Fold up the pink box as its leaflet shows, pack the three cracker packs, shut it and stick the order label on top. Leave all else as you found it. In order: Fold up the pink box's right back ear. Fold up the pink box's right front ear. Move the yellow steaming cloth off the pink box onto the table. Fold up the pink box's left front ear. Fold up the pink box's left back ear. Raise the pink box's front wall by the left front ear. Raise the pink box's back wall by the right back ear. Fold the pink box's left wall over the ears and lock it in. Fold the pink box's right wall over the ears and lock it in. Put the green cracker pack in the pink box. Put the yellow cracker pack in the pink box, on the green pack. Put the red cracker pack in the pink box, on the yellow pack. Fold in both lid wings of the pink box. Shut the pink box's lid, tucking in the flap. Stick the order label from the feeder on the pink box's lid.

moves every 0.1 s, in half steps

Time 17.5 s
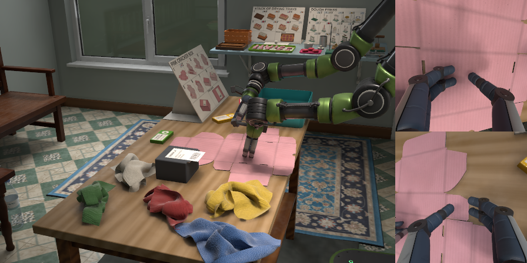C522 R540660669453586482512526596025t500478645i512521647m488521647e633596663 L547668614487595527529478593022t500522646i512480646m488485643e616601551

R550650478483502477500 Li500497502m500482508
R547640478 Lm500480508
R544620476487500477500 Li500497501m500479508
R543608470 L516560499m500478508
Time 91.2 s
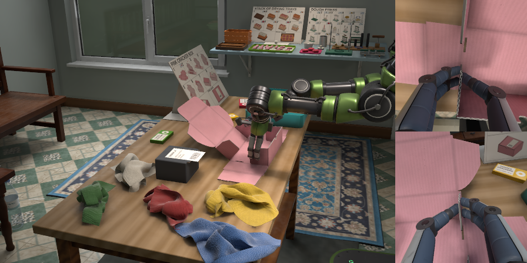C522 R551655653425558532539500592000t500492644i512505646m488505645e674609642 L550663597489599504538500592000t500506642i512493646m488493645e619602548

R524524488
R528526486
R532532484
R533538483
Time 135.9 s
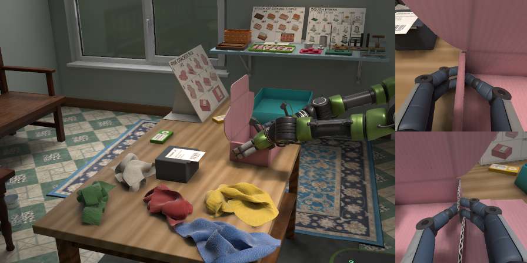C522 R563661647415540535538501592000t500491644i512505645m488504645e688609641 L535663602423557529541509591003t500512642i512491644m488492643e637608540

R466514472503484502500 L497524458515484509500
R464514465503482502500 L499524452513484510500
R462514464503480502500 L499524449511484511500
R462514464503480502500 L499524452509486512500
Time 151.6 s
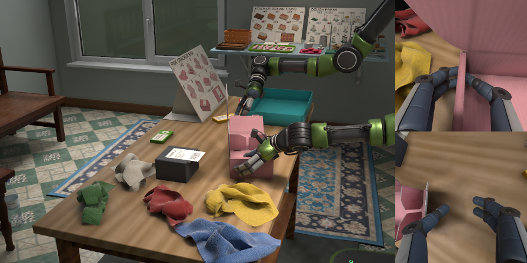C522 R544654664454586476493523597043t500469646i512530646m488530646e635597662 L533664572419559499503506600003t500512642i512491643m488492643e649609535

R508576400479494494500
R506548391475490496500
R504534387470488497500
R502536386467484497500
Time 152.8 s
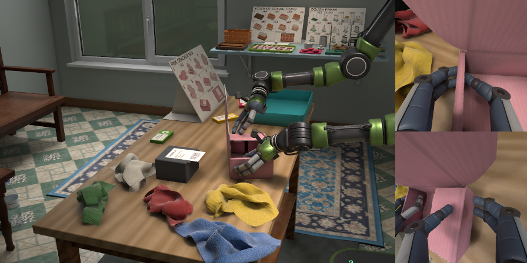C522 R539653624448575460481536591041t500471645i512530646m488530646e637600650 L533664572419559498502507600003t500511641i512490644m488491643e649609535

R508566470542526492500t500482503
R510558487532522492500
R508552496
Rt500501500
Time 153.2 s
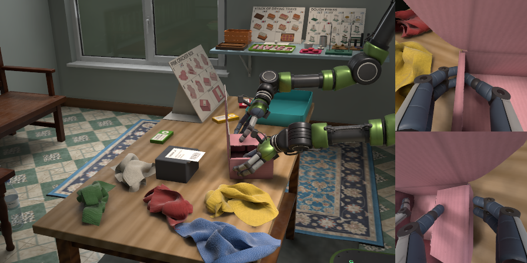C522 R539655621445580478492521598053t500459646i512530646m488530646e644603645 L533664572419559498502507600003t500511641i512490644m488491643e648609535

Rt500504500
Rt500506500
Rt500507500
Rt500507499
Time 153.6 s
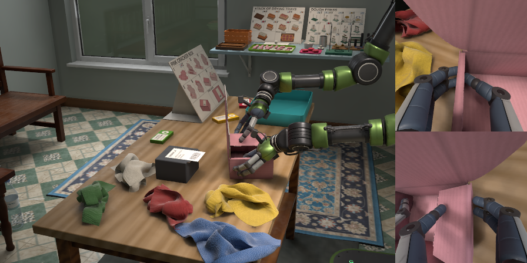C522 R539655621444580479492520598048t500464646i512530646m488530646e645604645 L533664572419559498502507600003t500511641i512490644m488491643e649609535

Rt500507499
Rt500504499i500498500m500498500
Rt500509498i500493499m500494499
Rt500513497i500489498m500489498
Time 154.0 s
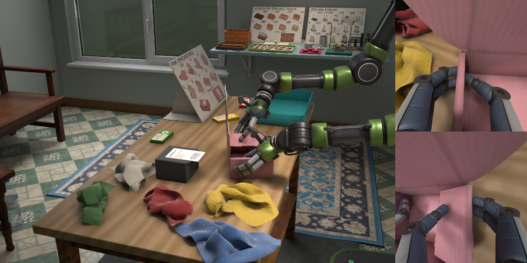C522 R539655621444580479493520598041t500470645i512528646m488528646e645604645 L533664572419559498503507600003t500511641i512490644m488491643e649609535

Rt500513497
Rt500507499i500493499m500493499
R503544500501504496500t500503500m500494499
R495554496508518506500i500494499m500494499
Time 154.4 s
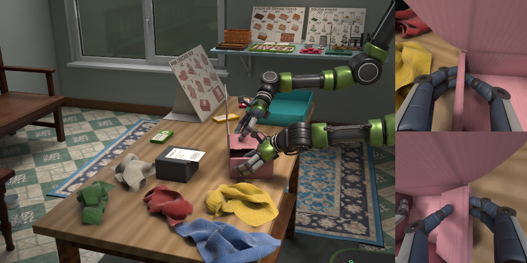C522 R539656622444580480493520598029t500477644i512523646m488523646e645604645 L533664572419559498503507600003t500511641i512490644m488491643e649609535

R488564493515528517500t500502500m500494499
R482574494526526525500t500503499m500494499
R481576495532518530500t500504499i500495499m500493499
R480570500540508530500i500494499m500492498
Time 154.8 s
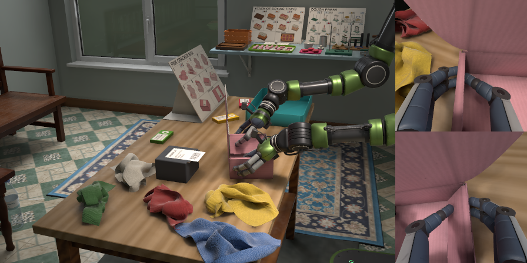C522 R537661622432573498504507600025t500479643i512521645m488522645e650605642 L533664572419559498503506600003t500511641i512490644m488491643e648609535

R483562502540502526500t500504500i500493499m500491498
R488548503538500519500t500505499i500492498m500491498
R492536504527498511500t500505499i500491498m500491498
R495528504511498506500t500506499i500490498m500492499
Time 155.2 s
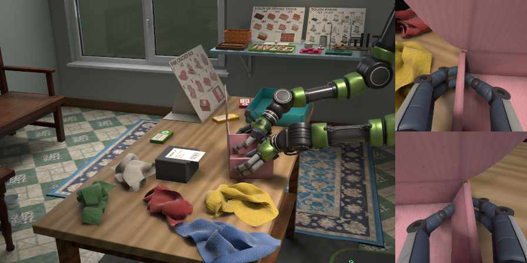C522 R535664622424564511505489599020t500481643i512519645m488518645e652606640 L533664572419559498503506600003t500511641i512490644m488491643e648609535

R495524506496498502500t500507499m500492499
R495524509487500500500t500508498i500489497m500492498
R495522509484500498500t500509497i500489496m500491497
R495522509481500498500t500510496i500489496
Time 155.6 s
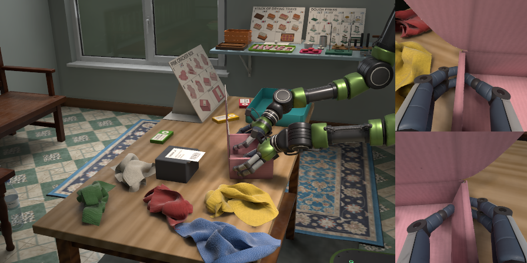C522 R536664623423563507505495600019t500481643i512517645m488516645e653606641 L533664572419559498503506600003t500511641i512490644m488491643e648609535

R495522509480500497500t500513496i500488496m500490497
R497524510479500494500
R497526510482500494500t500514495i500489496m500489497
R497526508488500493500t500516494i500489497m500489497
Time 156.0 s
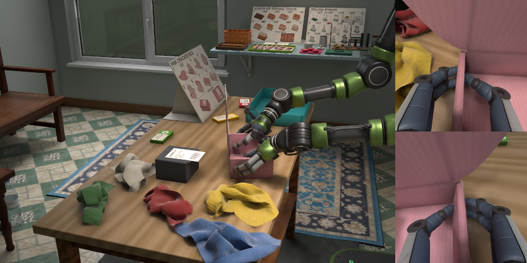C522 R535663624424564500504505600017t500480644i512514644m488515644e652606642 L533664572419559499503506600003t500511641i512490644m488491643e648609535

R498528506492500494500t500518494m500489497
Rt500519492i500489496m500488496
hold
Rt500518492i500487495m500486495
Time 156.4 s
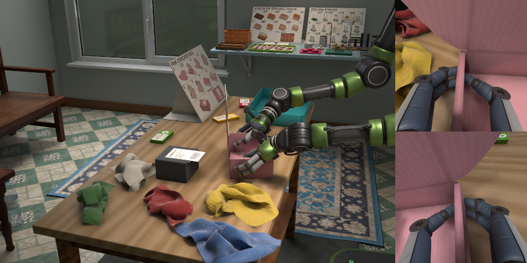C522 R535663624424565499504507600010t500485643i512512644m488513644e652606642 L533664572419559499503506600003t500511641i512490644m488491643e648609535

Rt500517493i500487495m500486495
R500532500499500494500i500487495m500485494
Rt500514494i500487495m500484494
Rt500515493i500486494
Rt500516492i500485494m500483493
R500532500502500497500t500517492m500482493
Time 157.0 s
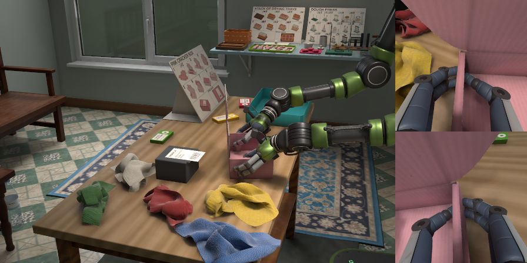C522 R535663624424565499505507600004t500489642i512509644m488511644e652606642 L533664572419559499503506600003t500511641i512490644m488491643e648609535

R501530498511500496500t500518491i500484493m500482492
R504532498518500496500
R504534498517498501500t500520490i500482492m500481491
R504538498511498506500
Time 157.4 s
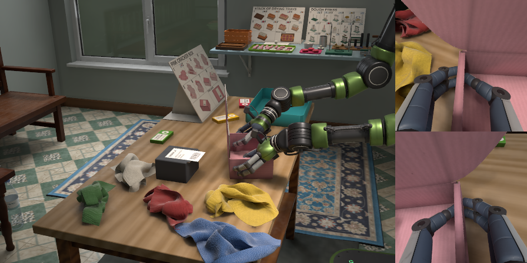C522 R535663624424565504505500600003t500489642i512509645m488510644e653606642 L533664572419559499503506600003t500511641i512490644m488491643e648609535

R504542498506498512500t500521489i500480490m500480490
R504544498502498514500
R504546498502500514500t500522489i500478489m500479490
R504546498502500514500
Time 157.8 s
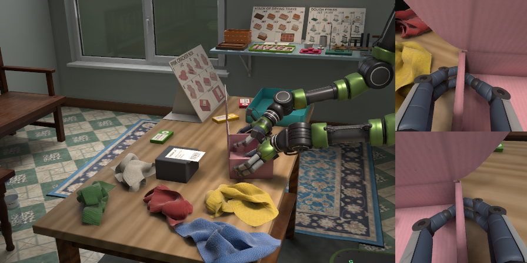C522 R535664624420560505505498600003t500489642i512510645m488510644e653606641 L533664572419559498503506600003t500511641i512490644m488491643e648609535

R504546498t500523486i500479489m500480490
hold
hold
hold
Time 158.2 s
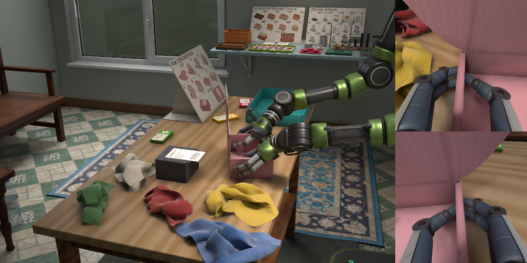C522 R535664624420560506505497600003t500489642i512510645m488509644e653606641 L533664572419559498503506600003t500511641i512490644m488491643e648609535

R504546498
R504546498500498513500
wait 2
R504542498t500516492i500486494m500487495 L501522508t500487493i500512495m500512495
R504536498t500504499i500497499m500497499 L502518507t500497499i500503499m500503499
R504532498t500499500i500501500m500501500 L501514508t500501500i500499500m500499500
R502526497t500498500i500502500m500502500 L501510508t500502500i500498500m500498500
